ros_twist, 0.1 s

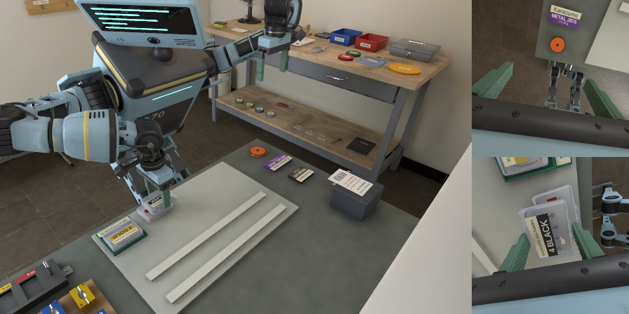R 426 -257 66, -1 2 -100, -100 1 1, 64. L 430 227 317, 0 0 -100, 0 -100 0, 110. Base. Camera 1045 -602 687, -56 60 -57, 72 69 2

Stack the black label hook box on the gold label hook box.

right_twist: {linear: {x: 0.024, y: -0.260, z: -0.001}, angular: {x: 0.00, y: 0.00, z: 0.00}}
right_gripper: {position: 0.061}
left_twist: {linear: {x: 0.000, y: 0.000, z: 0.000}, angular: {x: 0.00, y: 0.00, z: 0.00}}
left_gripper: {position: 0.110}
cmd_vel: {linear: {x: 0.000, y: 0.000}, angular: {z: 0.00}}
